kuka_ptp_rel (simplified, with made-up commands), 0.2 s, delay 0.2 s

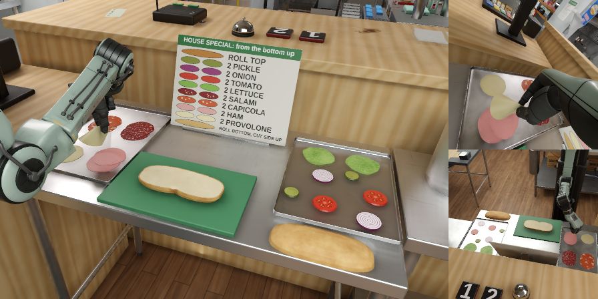R joints -11 11 100 29 -87 -49, 551 210 107, 0 1 -100, 42 91 1, 0, tips 19 44 148, 22 64 149, 8 54 76, -14 52 67. Torso joints 787. Base. Camera -44 -516 609, 73 40 -54, 50 -86 4

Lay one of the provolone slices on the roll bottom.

PTP_REL {A1 5.86, A2 -1.38, A3 2.23, A4 0.57, A5 -1.30, A6 -0.86}
